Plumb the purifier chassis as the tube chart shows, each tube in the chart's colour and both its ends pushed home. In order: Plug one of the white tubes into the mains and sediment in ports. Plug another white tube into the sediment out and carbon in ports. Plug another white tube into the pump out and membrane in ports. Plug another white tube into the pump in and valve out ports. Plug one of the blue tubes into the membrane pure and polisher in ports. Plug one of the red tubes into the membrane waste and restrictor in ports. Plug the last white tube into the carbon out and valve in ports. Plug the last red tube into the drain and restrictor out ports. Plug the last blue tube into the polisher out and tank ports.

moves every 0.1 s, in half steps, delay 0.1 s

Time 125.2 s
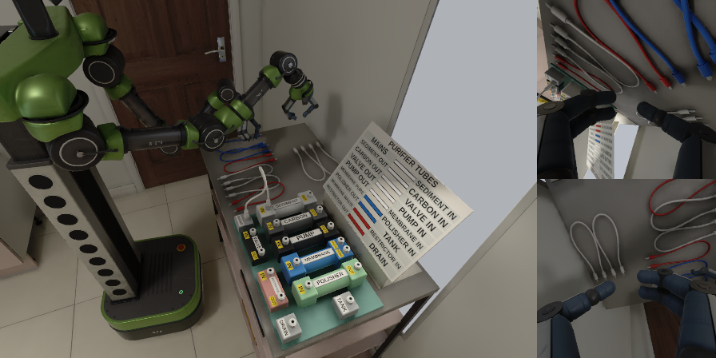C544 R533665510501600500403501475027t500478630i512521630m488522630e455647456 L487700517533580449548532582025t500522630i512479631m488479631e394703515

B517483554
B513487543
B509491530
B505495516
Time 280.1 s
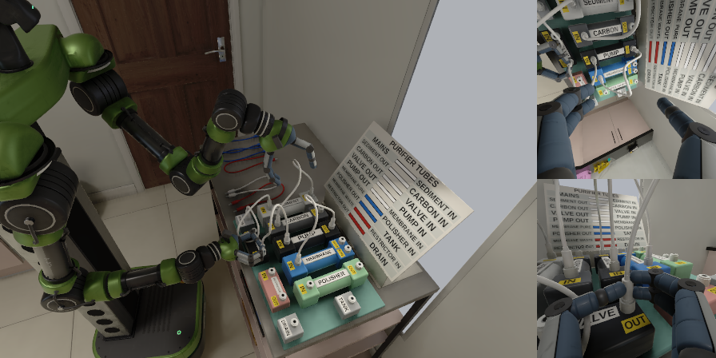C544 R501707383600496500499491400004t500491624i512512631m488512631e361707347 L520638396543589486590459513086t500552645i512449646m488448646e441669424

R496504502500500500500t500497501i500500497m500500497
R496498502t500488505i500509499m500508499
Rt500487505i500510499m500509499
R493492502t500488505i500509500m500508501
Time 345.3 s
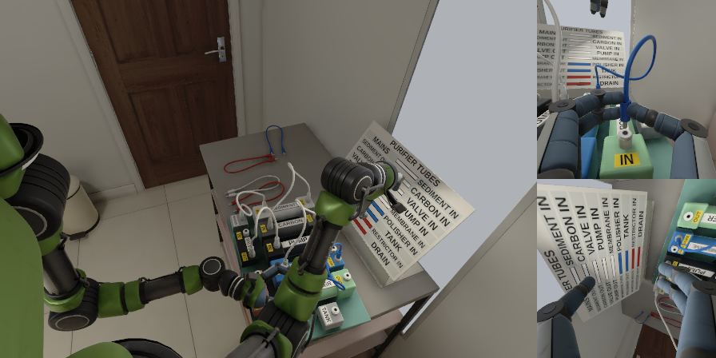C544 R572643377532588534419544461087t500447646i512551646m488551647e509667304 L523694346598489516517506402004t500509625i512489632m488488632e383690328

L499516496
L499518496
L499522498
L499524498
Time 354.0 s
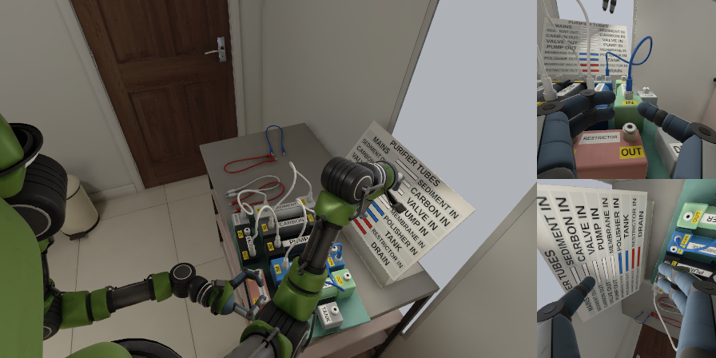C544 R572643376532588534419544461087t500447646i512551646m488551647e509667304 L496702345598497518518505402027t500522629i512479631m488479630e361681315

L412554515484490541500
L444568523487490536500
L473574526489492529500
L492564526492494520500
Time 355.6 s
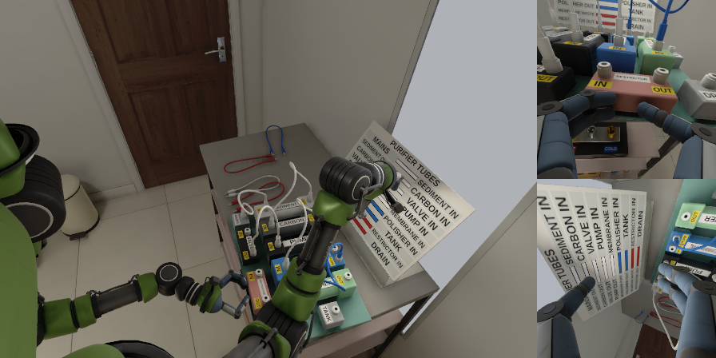C544 R571642376532588534419545461087t500447646i512551646m488551647e509667304 L490719352592526528529500404025t500521627i512479628m488479630e362681313

L555498520502492499500t500493498i500505500m500506497
L558498521t500490496i500508499m500510496
L557498519500494500500t500493499i500506501
L549498515t500500504i500502505m500503500
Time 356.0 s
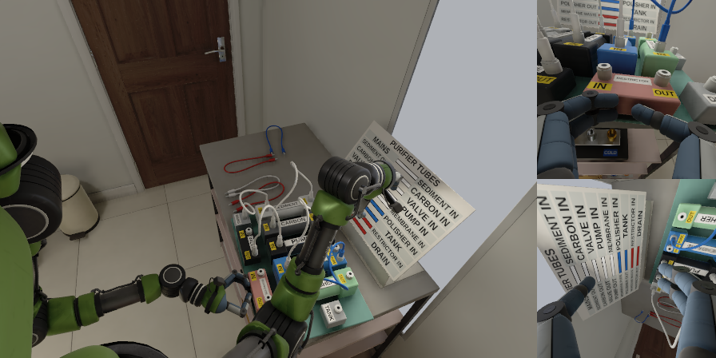C544 R571642376532588534420545461087t500447646i512551646m488551647e509667304 L493719353592525531532500405007t500511620i512486622m488486627e363682316

Lt500506507i500497508m500497503
Lt500509508i500495509m500495504
Lt500510508i500494509m500494503
Lt500511508m500494503
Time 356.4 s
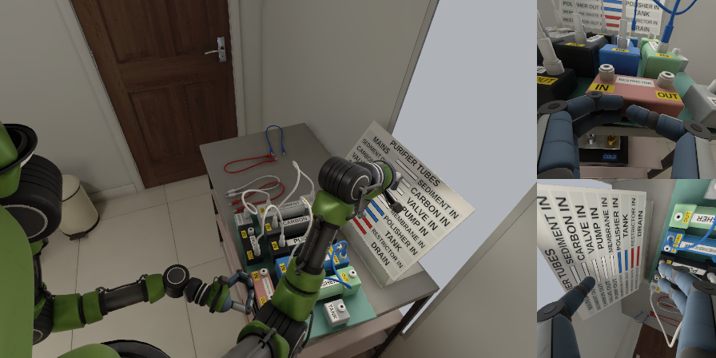C544 R571642376532588534420545461087t500447646i512551646m488551647e509667304 L495719354591525532534499406004t500509620i512488621m488487627e364683317

Lt500511508i500493508m500494503
Lt500511508i500492508
Li500491508
Lt500511508i500491508m500496503
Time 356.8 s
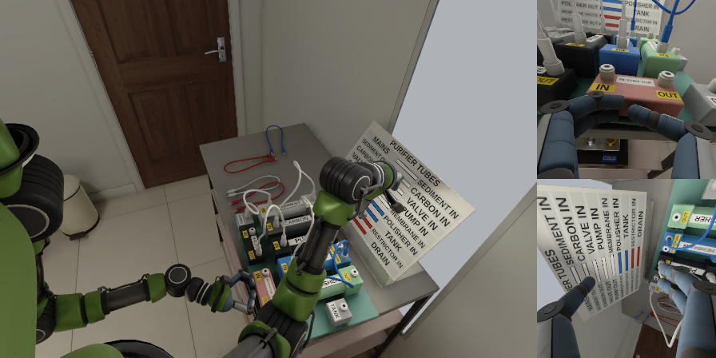C544 R572642376532588534419545461087t500447646i512551646m488551647e509667304 L496719354591525532533499406007t500510621i512489622m488484628e365683317

hold
hold
hold
hold
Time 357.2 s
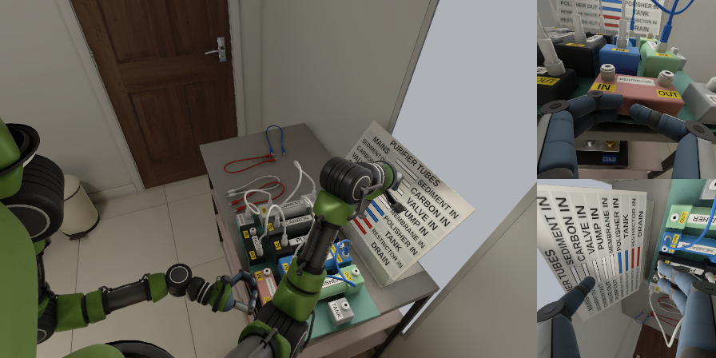C544 R572642376532588534419545461087t500447646i512551646m488551647e509667304 L497719354591525532533499406011t500513623i512488624m488482629e365683318

hold
hold
hold
hold
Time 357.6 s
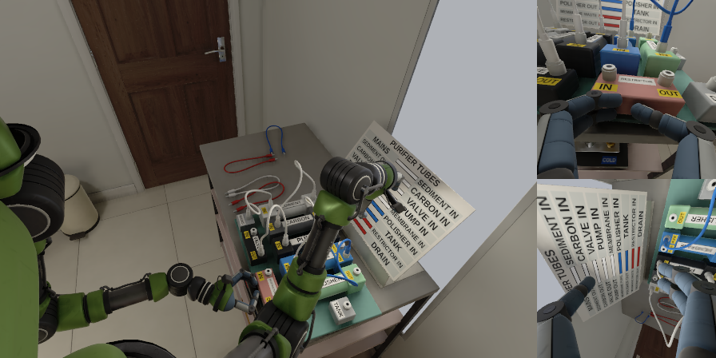C544 R572643376532588534419544461087t500447646i512551646m488551647e509667304 L498719354591525532533499406013t500514624i512486625m488481630e366683318

Lm500499500
hold
hold
hold
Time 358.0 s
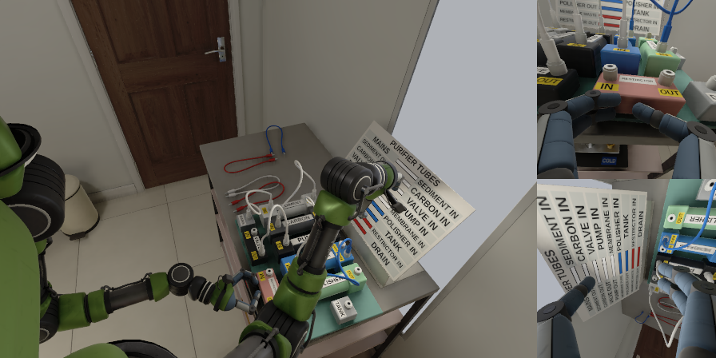C544 R572643376532588534419544461087t500447646i512551646m488551647e509667304 L498719355591525532533499406017t500516626i512485627m488480630e366684318

hold
hold
R501480497t500508499i500491498m500491498 L495492497
R499460498t500511495i500488493m500488493 L480484490
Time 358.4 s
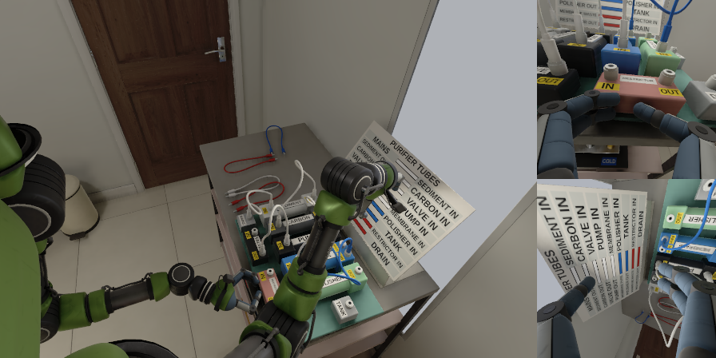C544 R572643376532588534419544461086t500448646i512551646m488551646e509667305 L498719355591525532533499406018t500517627i512484627m488480630e366684318

R492436503507506508500t500512492i500487490m500487490 L455468479
R482428508517514520500t500514486i500487487m500487487 L433456470502500499500t500502501i500498501
R468446517531524536500t500512488i500488490m500488490 L428454467511504484500
R458474525542534549500t500511492i500489494m500489494 L441462474524508465500
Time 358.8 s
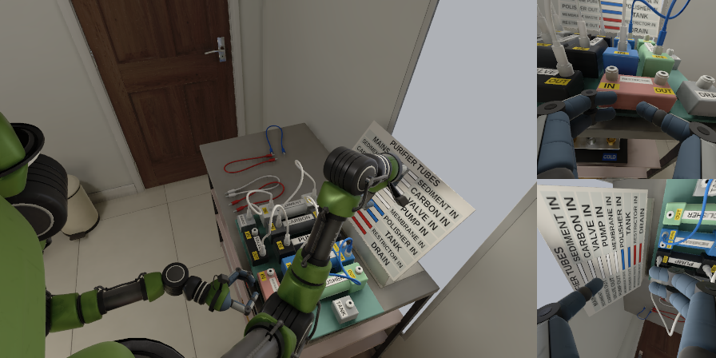C544 R571634378529588537415541466050t500465635i512532634m488532634e512661309 L492714352591525532533500406024t500521629i512480630m488480630e358679314

R452500533549540559500t500509497i500491498m500491498 L461476485535510446500
R449510538551544565500i500495500m500495500 L480488498542508435500
R444514542550546568500t500505500i500496500m500496500 L490496508544506430500
R437514544548546568500t500506498i500496499m500496499 L494498515547502427500
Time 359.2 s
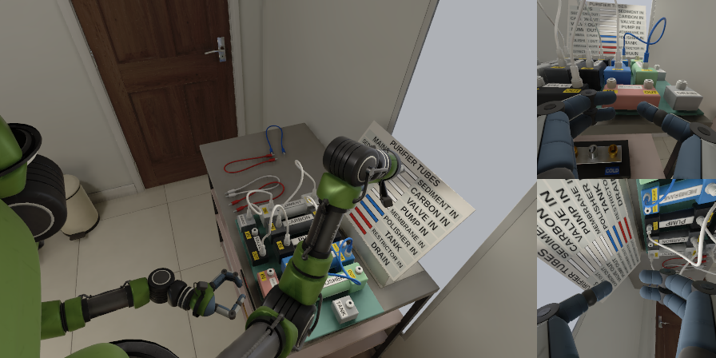C544 R563633383511583555402518494030t500475630i512523630m488523631e512661310 L486710350596495529529508405025t500522629i512480630m488480630e360679310

R432514548547548566500t500502500i500499500m500499500 L493500523549500427500
R428516549546548567500 L489502531552498428500
R428516549544550568500 L486504540553500432500
R428518549542550568500 L483504550557500437500
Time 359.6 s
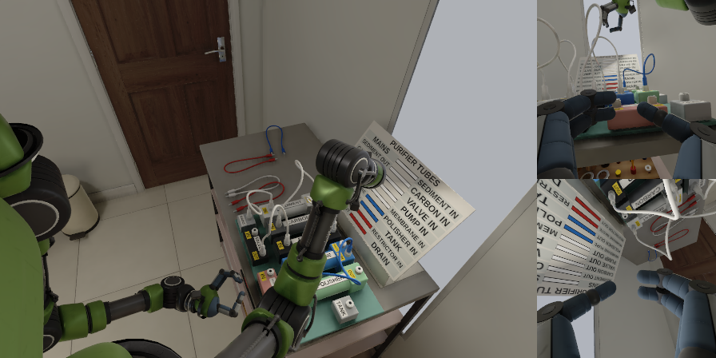C544 R553636391500568573404480519026t500478629i512521630m488521630e508663310 L485710353586453521534521408025t500522629i512480630m488480630e376686315

R425520548540550569500 L478504560559504442500
R424520549537552568500 L470504573564506451500
R421520547535552568500 L461502585568508463500
R417520547534552571500 L452498596569506473500
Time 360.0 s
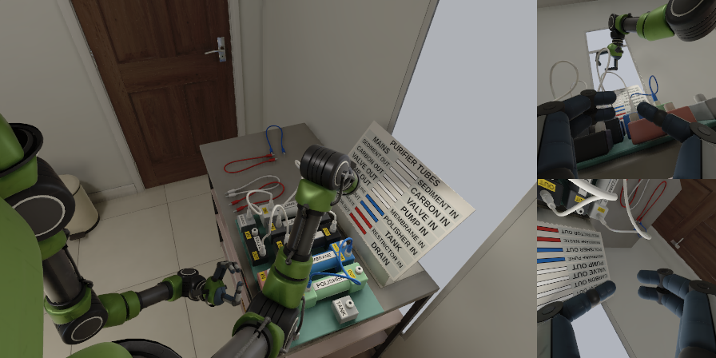C544 R541638400500551586426442534026t500478629i512521630m488521630e502667309 L481710362567426499541538417025t500522629i512480630m488480630e395691328

R414520546532552571500 L448496602572500482500
R413520542530552572500 L446494603573496490500
R411518538528552571500 L446492604575490498500
R412518534526554571500 L448492604575488504500
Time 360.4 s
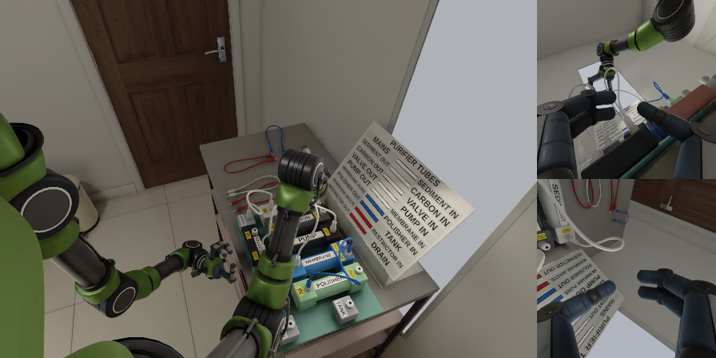C544 R528641408509536593464414537026t500478629i512521630m488521630e495670308 L473710377559425470546562436025t500522629i512480630m488480630e403691342

R410516528522554573500 L451490605574488507500
R408514522518554574500 L453488606573488511500
R406512517515554575500 L455486610572490514500
R405510511511554577500 L457484611573492516500
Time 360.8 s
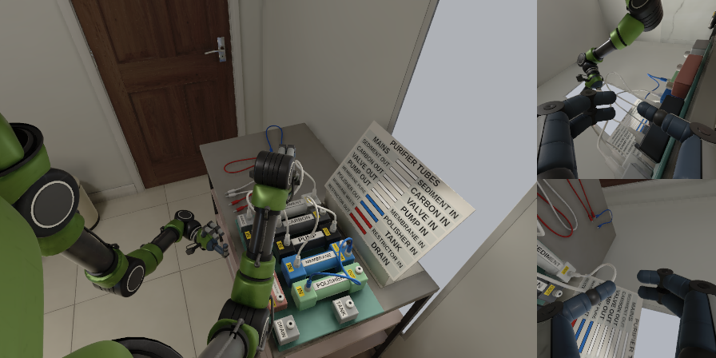C544 R514644413523532592510405530026t500478629i512521630m488521630e487671309 L466709394565445448546583469025t500522629i512480630m488480630e404689353

R402508503507554578500 L462482612571494518500
R400506498503554577500 L464482613570496521500
R400504491498554577500 L468480614571498523500
R400502485496554575500 L468480614571500523500
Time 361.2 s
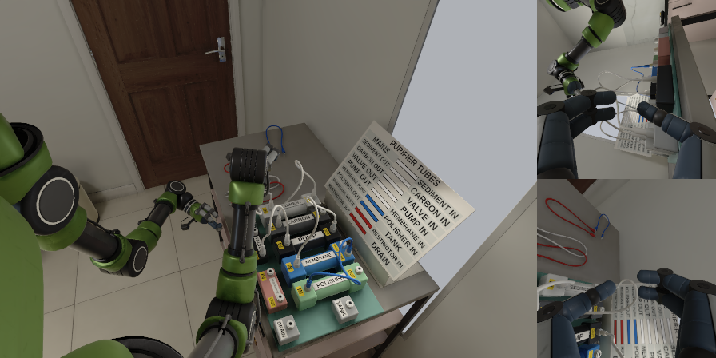C544 R499645414535540585554418517026t500478629i512521630m488521630e481670311 L460707411571474434538593504025t500522629i512480630m488480630e403686365

R401502480492552577500 L470478613569500523500
R401500474489552575500 L472478613570500525500
R399500470487552576500 L474476612570500525500
R399498468485550575500 L474474612570500527500
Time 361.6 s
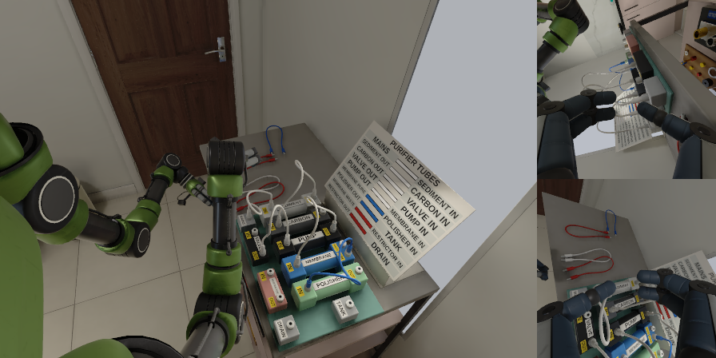C544 R484646411537559572585447499026t500478629i512521630m488521630e475668314 L455705429572509431526588539025t500522629i512480630m488480630e403681376

R400498466483550575500 L474474612568500528500
R401496463481550576500 L476474611568500528500
R403498463479550575500 L479478606568502528500
R405498462479550575500 L481478601566502527500
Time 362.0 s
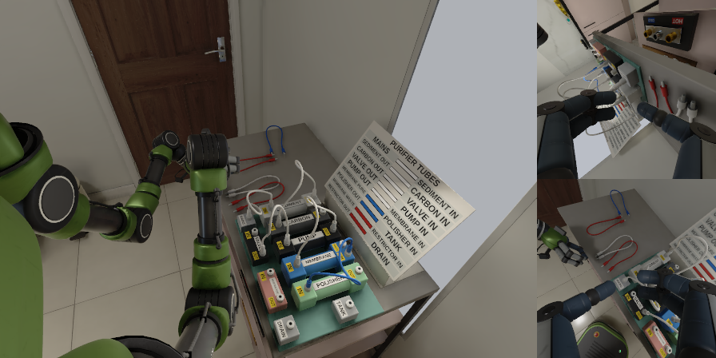C544 R468647406527578557596483477026t500478629i512521630m488521630e471667316 L451703448567544441514571569025t500522629i512480630m488480630e404677384

R412500464477546571500 L482480592561502526500
R421498465480542566500 L485482581554500522500
R433498470481536557500 L487484568547500520500
R443496475484530547500 L489484554537500517500
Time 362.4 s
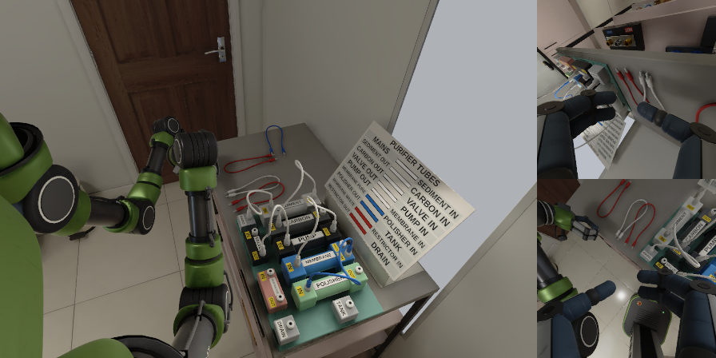C544 R454647401508590542588514454026t500478629i512521630m488521630e469667315 L448701463559569458507547588025t500522629i512480630m488480630e405674387

R458496480487522536500 L491486541528500514500
R470496487490516527500 L492488528520500510500
R482498491 L497492516
L498494507507500502500
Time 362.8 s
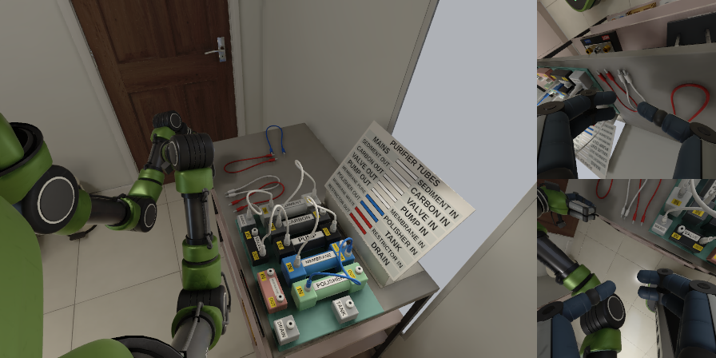C544 R447647398495593535577526442026t500478629i512521630m488521630e468667315 L447699470554579469505534594025t500522629i512480630m488480630e406674388

hold
L499498498
hold
hold
hold
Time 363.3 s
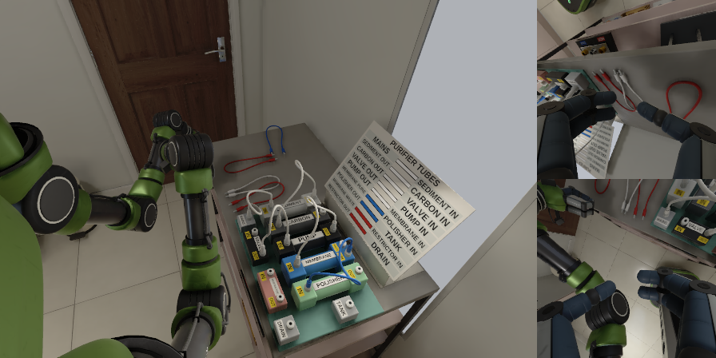C544 R446647398493594535576527441026t500478629i512521630m488521630e468667315 L447699471553579471504532595025t500522629i512480630m488480630e406674388

hold
R501498496 L501496496
hold
hold
R501500496 L501498496
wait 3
B500501499
B502506495
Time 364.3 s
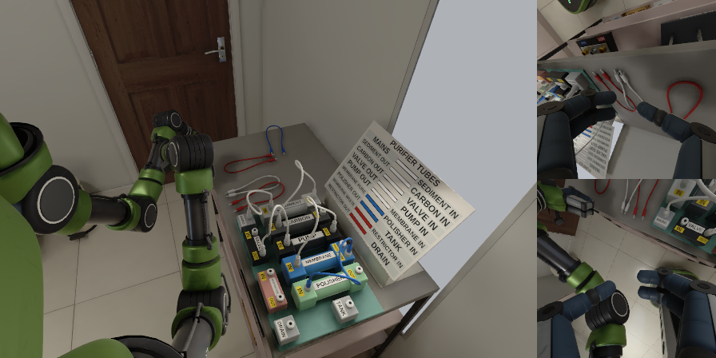C544 R446647398493594535576527441026t500478629i512521630m488521630e468667315 L447699471553579471504532595025t500522629i512480630m488480630e406674388

B507516486
B512527474
B517537464
B520545458
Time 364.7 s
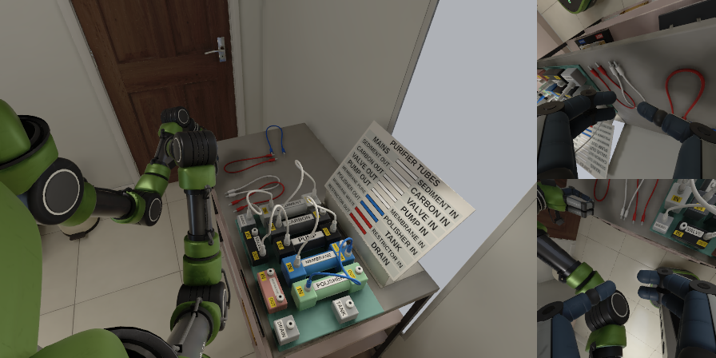C544 R451647406495593535572528436026t500478629i512521630m488521630e467667322 L456699478551580468511532594025t500522629i512480630m488480630e410674399

R499500503 B523550453
B525553449
B525553449
B523550451
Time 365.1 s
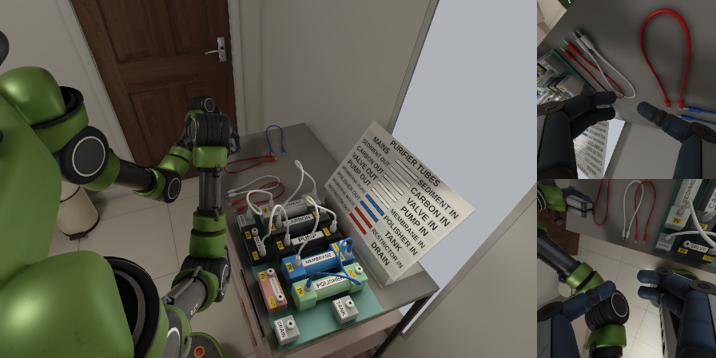C544 R462647424501594535562527427026t500478629i512521630m488521630e466667338 L478699496546579460524532592025t500522629i512480630m488480630e421674423

B521545456
B518538462
B513530471
B508519482
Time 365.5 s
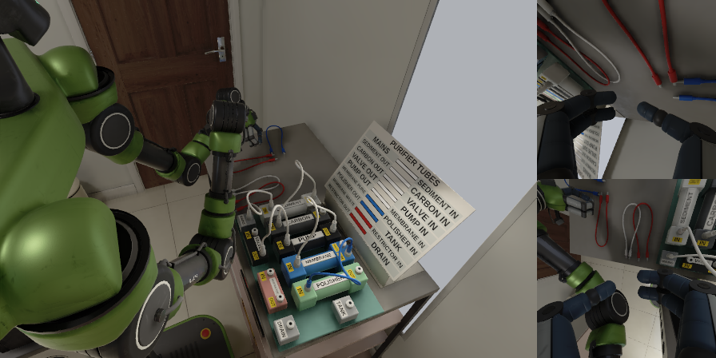C544 R473647437505594535553527420026t500478629i512521630m488521630e467667350 L497699505541579455535532588025t500522629i512480630m488480630e432674439

B503508493
hold
hold
hold
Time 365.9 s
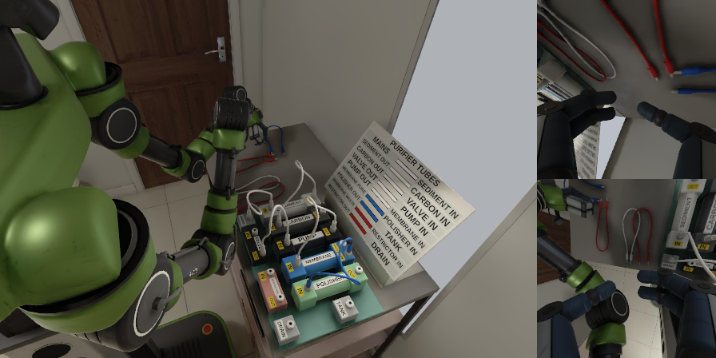C544 R474647437505593535552528419026t500478629i512521630m488521630e467667352 L499699505541580455536532588025t500522629i512480630m488480630e433674441

hold
hold
hold
hold
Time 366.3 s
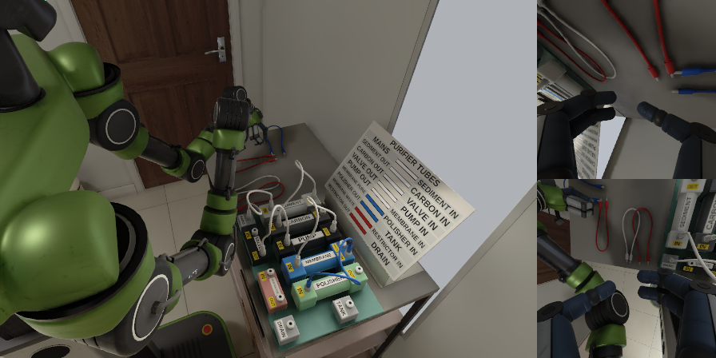C544 R474647438505594535552527419026t500478629i512521630m488521630e467667352 L499699506541579455536532588025t500522629i512480630m488480630e433674441

hold
hold
hold
hold
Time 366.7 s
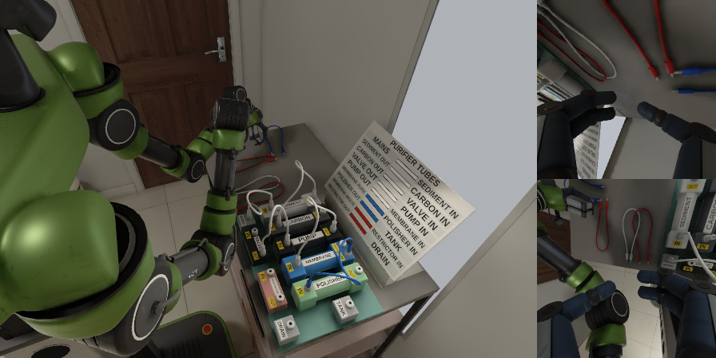C544 R474647437505593535552527419026t500478629i512521630m488521630e467667352 L499699506541579455536532588025t500522629i512480630m488480630e433674441

hold
hold
R499516498496500501500
R500536503490500503500
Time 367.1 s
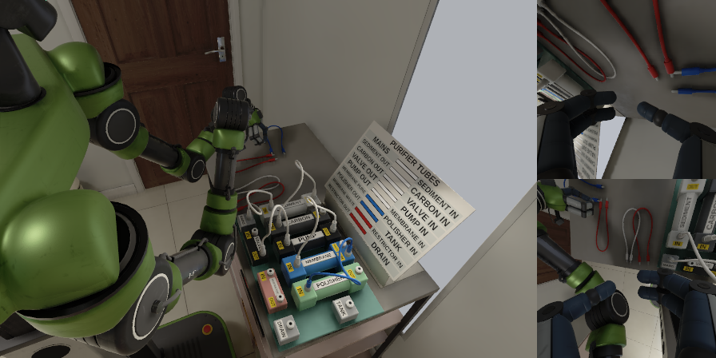C544 R474647438505594535552527419026t500478629i512521630m488521630e467667352 L499699506541579455536532588025t500522629i512480630m488480630e433674441

R501572507481498505500
R501602512472496507500
R504632512466496509500
R507650512462496510500
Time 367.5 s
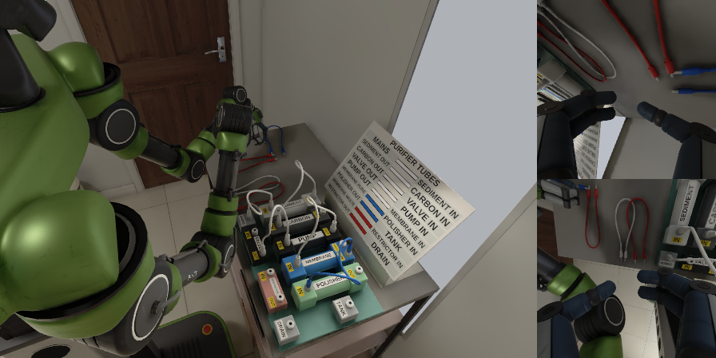C544 R475661439501597522553518417026t500478629i512521630m488521630e467668350 L499699506541579455536532588025t500522629i512480630m488480630e433674441

R509662505462498510500
R509666495465498507500
R506660485475500504500
R500646477486502498500
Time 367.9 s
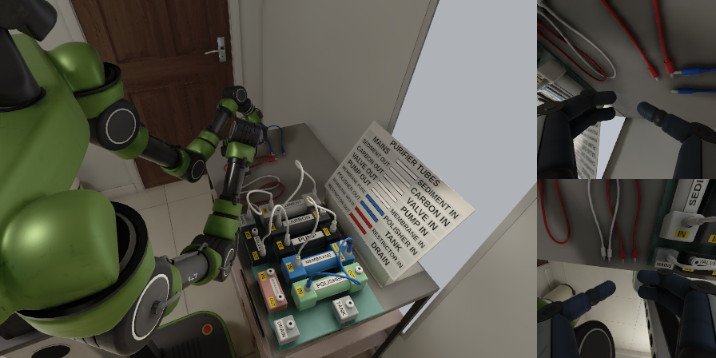C544 R476687439497600503553504415026t500478629i512521630m488521630e467670348 L499699506541579455536532588025t500522629i512480630m488480630e433674441

R497624477
R495604481502502496500
R496578488
R497556492503502498500
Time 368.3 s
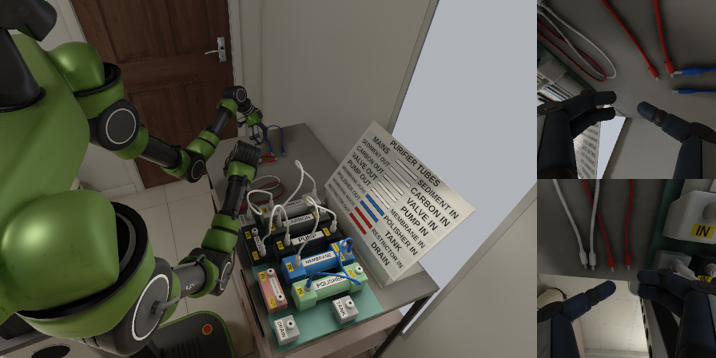C544 R476705437498600501552502415026t500478629i512521630m488521630e465676341 L499699506541579455536532588025t500522629i512480630m488480630e433674441

R498532497
hold
R499506498
hold
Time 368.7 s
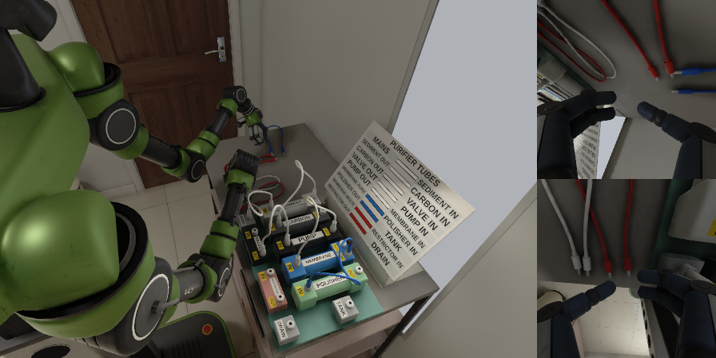C544 R476709437499600502552502415026t500478629i512521630m488521630e464677340 L499699506541579455536532588025t500522629i512480630m488480630e433674441

hold
hold
R506486505496498505500 L509488505
R511476511493496511500 L524478517
R504466512490492513500 L541464534
